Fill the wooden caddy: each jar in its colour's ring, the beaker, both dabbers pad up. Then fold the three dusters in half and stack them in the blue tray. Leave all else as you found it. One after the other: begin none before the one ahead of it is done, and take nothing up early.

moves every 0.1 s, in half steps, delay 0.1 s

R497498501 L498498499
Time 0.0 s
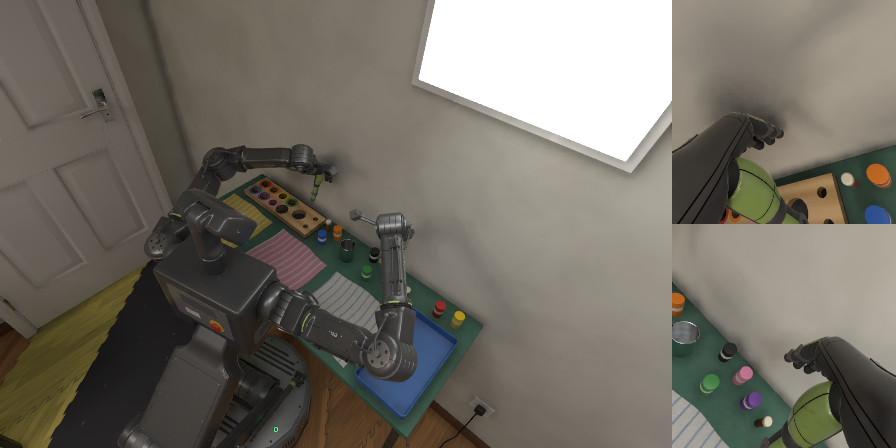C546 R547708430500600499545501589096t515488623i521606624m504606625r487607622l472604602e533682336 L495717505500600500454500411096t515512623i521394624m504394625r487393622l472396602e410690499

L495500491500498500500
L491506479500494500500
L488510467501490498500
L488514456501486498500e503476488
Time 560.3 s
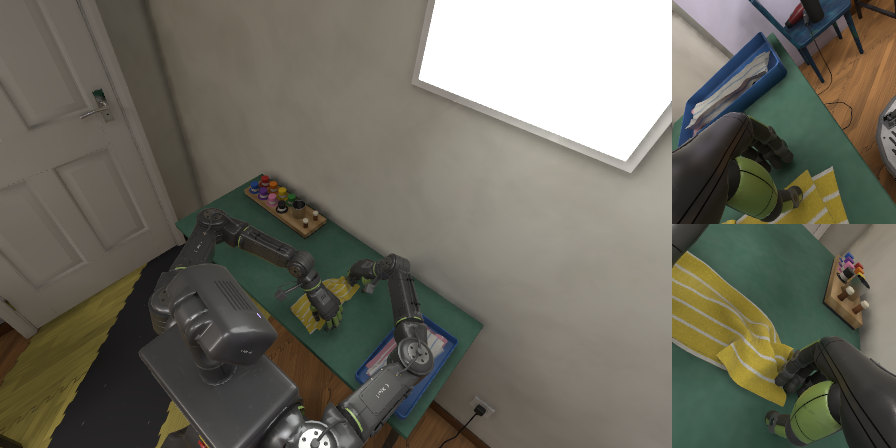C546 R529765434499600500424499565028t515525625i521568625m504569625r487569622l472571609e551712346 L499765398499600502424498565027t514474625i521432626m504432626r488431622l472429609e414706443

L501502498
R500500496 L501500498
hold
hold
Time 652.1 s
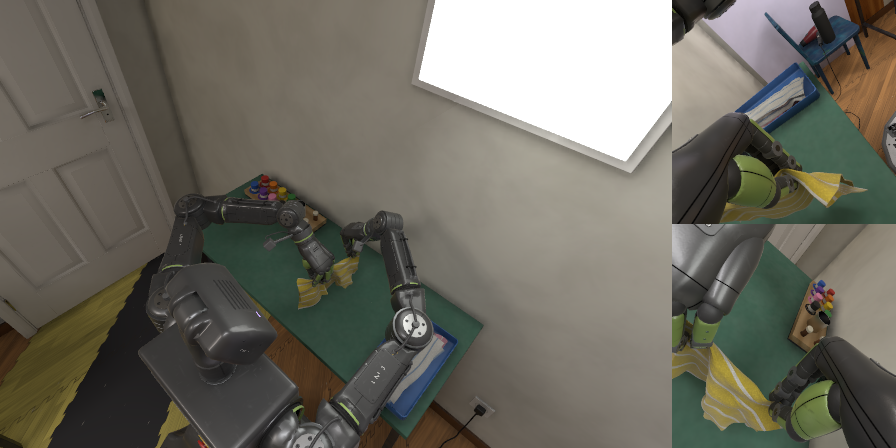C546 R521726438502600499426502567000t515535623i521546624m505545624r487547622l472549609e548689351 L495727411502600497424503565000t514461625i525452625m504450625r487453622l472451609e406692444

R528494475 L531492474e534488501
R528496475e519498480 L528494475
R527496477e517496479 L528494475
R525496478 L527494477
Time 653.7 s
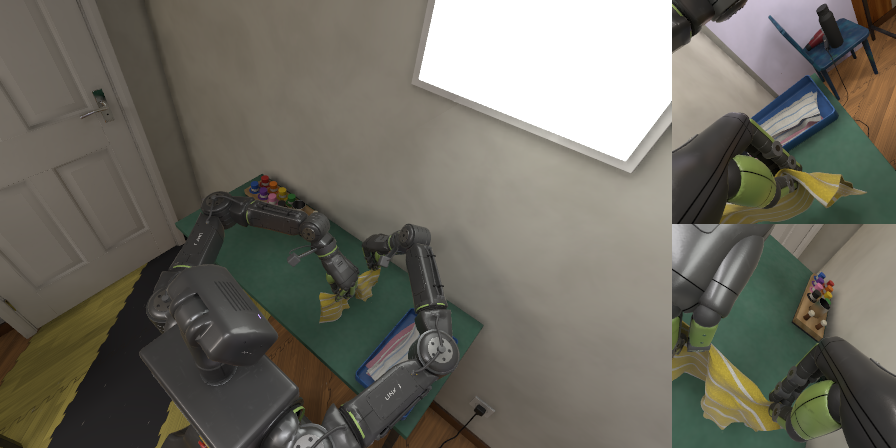C546 R535726427501600499426502567000t515535623i521546624m505545624r487547622l472549609e559689340 L511726399502600497424503565000t514461625i525452625m504450625r487453622l472451609e423689443

hold
L498498499
hold
hold
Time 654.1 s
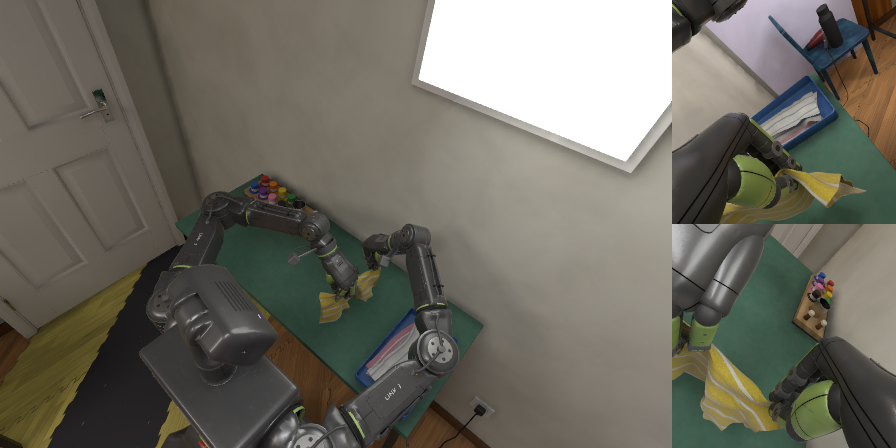C546 R535726427501600499426502568000t515535623i521546624m505545624r487547622l472549609e558689340 L510726399502600497424503565000t514461625i525452625m504450625r487453622l472451609e423689443

hold
hold
hold
R505498493 L503498493
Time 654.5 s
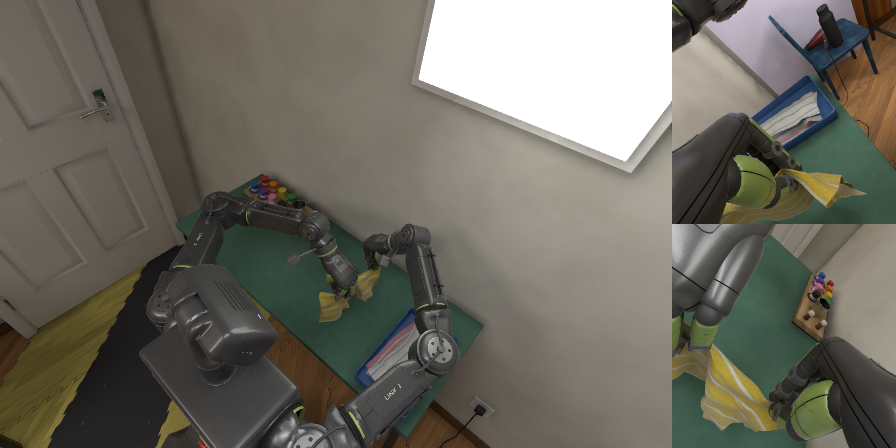C546 R535726427501600499426502568000t515535623i521546624m505545624r487547622l472549609e558689340 L510726399502600497424503565000t514461625i525452625m504450625r487453622l472451609e423689443

R512498488 L510500487
R516498483502498501500 L516502483502500501500
R517498481 L517502481
R519498480 L517502479e524492495
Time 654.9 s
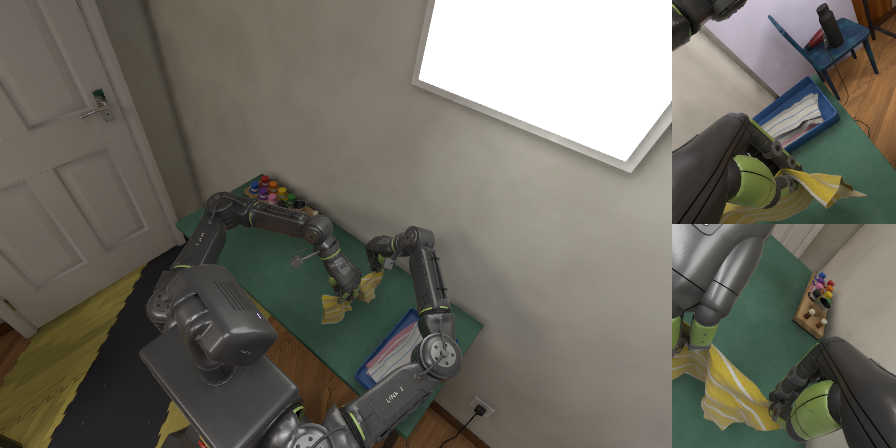C546 R538726424501600499426501567000t515535623i521546624m505545624r487547622l472549609e561690337 L514727396502600498424503565000t514461625i525452625m504450625r487453622l472451609e427688443

R520496478 L519504480502500501500
R522496474502498501500 L521504476
R524498473e514500478 L524504473
R528498470500498500500e513498479 L528504470502498501500
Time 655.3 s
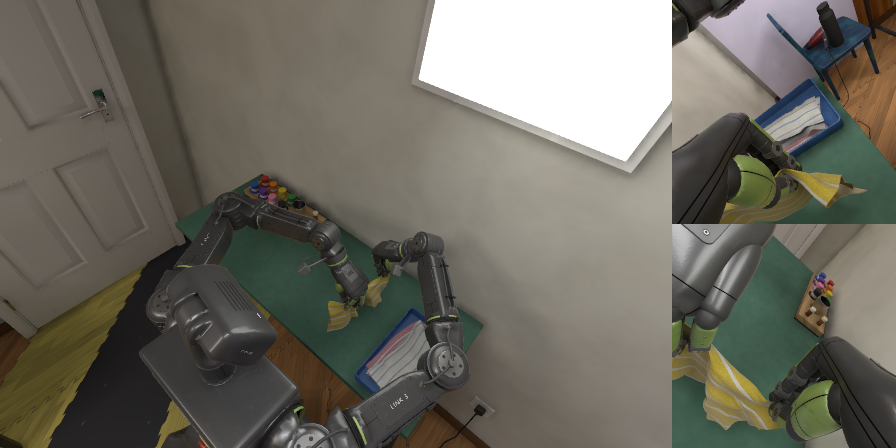C546 R543726420501600500425500566000t515535623i521546624m505545624r487547622l472549609e564691332 L518728392501600499424502565000t514461625i525452625m504450625r487453622l472451609e433687441

R530498469500498500500e513504475 L528504469
R531498468e514504473 L529504467502500501500
R534498466502498501500e514504471 L531504468
R534496466 L533502468
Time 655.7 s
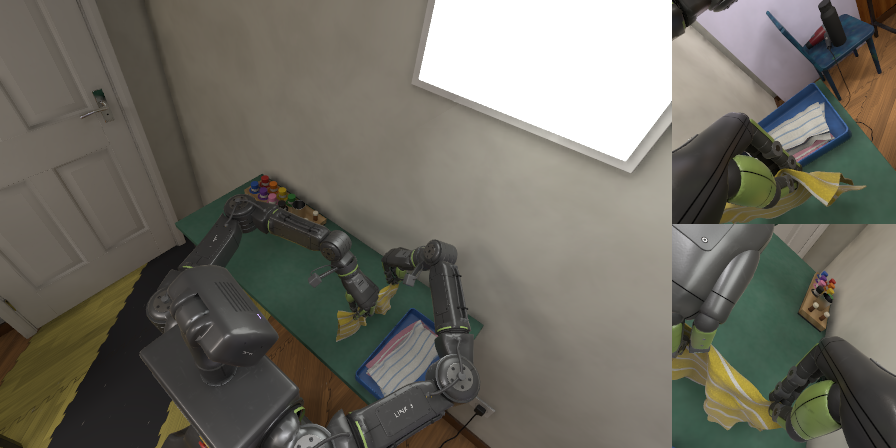C546 R551726412500600501424499565000t515535623i521546624m505545624r487547622l472549609e567691326 L526729384500600500424500565000t514461625i525452625m504450625r487453622l472451609e442686438

R534498466 L532502466
R533496468 L532500466
R533498468 L531500468
R531498468 L531500468
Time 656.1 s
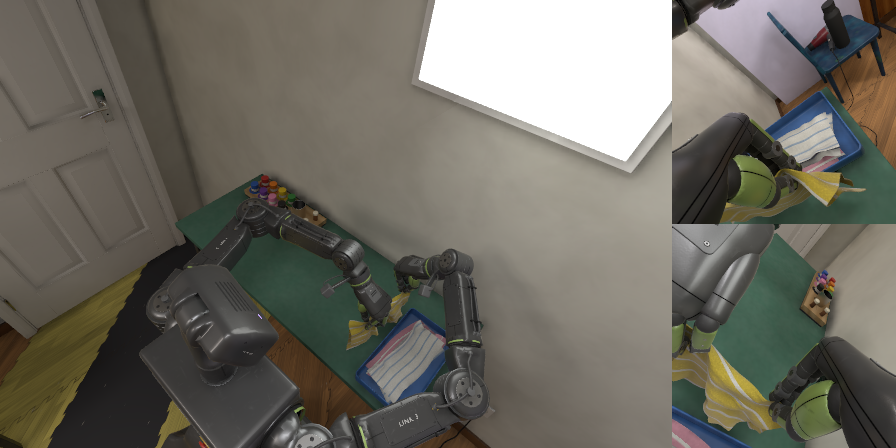C546 R558726406500600501424499565000t515535623i521546624m505545624r487547622l472549609e570692319 L533730378500600500424500565000t514461625i525452625m504450625r487453622l472451609e451686434

R532498466 L531500468e541494474
R534498466 L531500468
R533496468 L531498468
R532496470e505494478 L531498468
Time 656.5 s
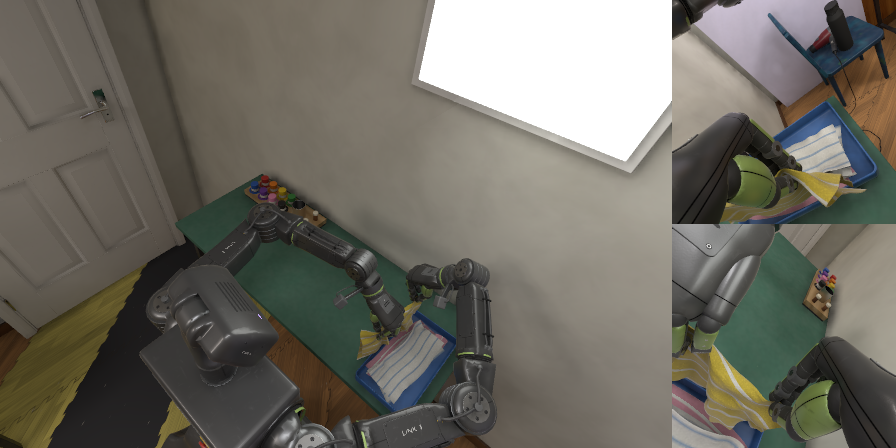C546 R566726399500600501424499565000t515535623i521546624m505545624r487547622l472549609e572693313 L541730371500600500424500565000t514461625i525452625m504450625r487453622l472451609e460685428

R531496468 L531500468
R531496468 L531500468
R533500468 L531500468
R533498468 L531500468
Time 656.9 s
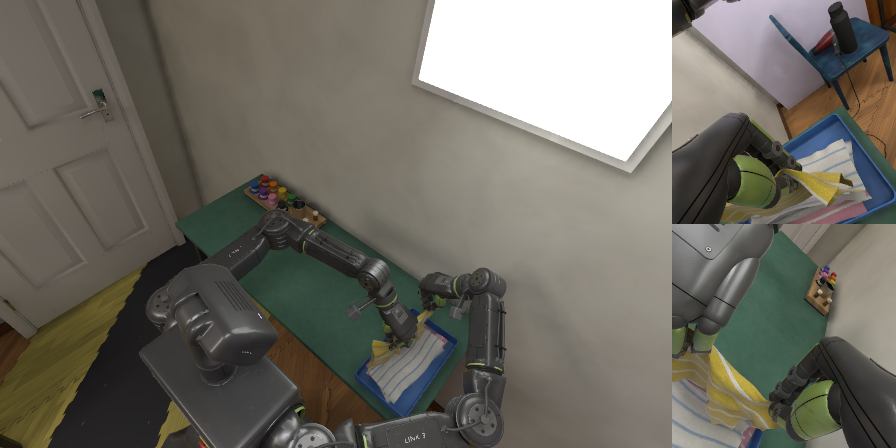C546 R574726392500600501424499565000t515535623i521546624m505545624r487547622l472549609e573692308 L549730364500600500424500565000t514461625i525452625m504450625r487453622l472451609e468685422

R532500470 L530502469
R530502471 L530502471
R530502471 L527504472
R527502472 L526504474
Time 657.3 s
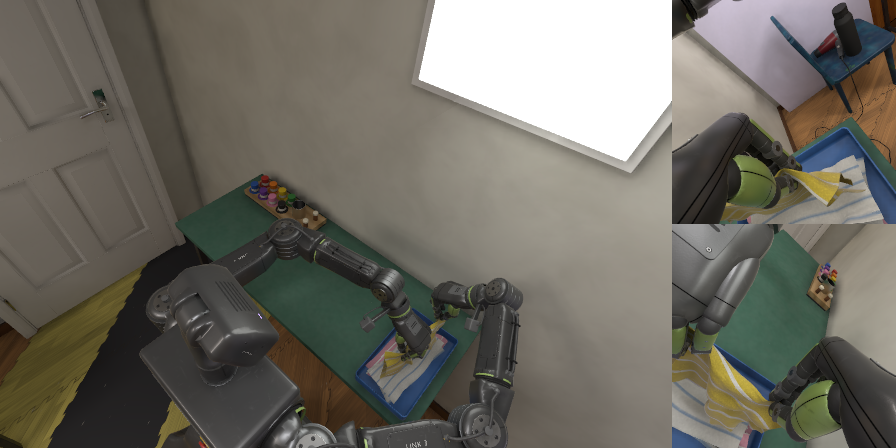C546 R582727384500600501424499565000t515535623i521546624m505545624r487547622l472549609e574693304 L557732357500600500424500565000t514461625i525452625m504450626r487453622l472451609e474686415

R523504475 L525504476e525502467
R522504479e500496494 L522504479e521502470
R521504481 L519506482e521506472
R515504485 L513508484e516504477
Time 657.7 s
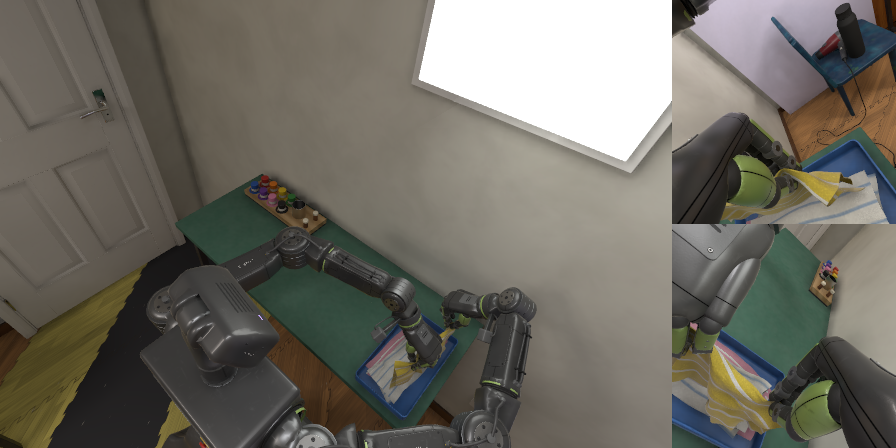C546 R587728380500600501424499565000t515535623i521546624m505545624r487547622l472549609e574693302 L562733352500600500424500565000t514461625i525452625m504450626r487453622l473451609e479687408

R512510488 L510512487e512506481
R509510489 L507512490e511510485
R506510492 L505512493e507514490
R504508495 L502510494
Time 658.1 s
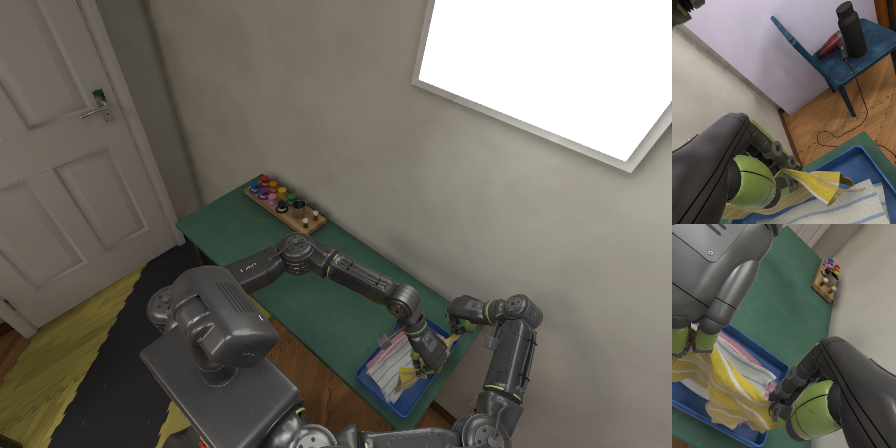C546 R590731378500600501424499565000t515535623i521546624m505545624r487547622l472549609e574694301 L564737351500600500424500565000t514461625i525452625m504450626r487453622l473451609e481688405

R502506496 L500508496
R499502497 L499504497
hold
hold
